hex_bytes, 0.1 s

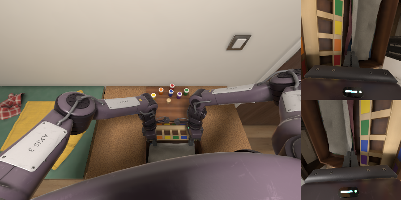R 218 755 208, 0 90 -44, -1 44 90, 2. L 23 755 206, 19 89 -42, 0 -43 -90, 2. Base. Camera 800, 0 84 54, 100 0 0

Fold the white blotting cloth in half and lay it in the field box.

8048047FF800800800D128027F77FE7E37FE7FBD0F800800800
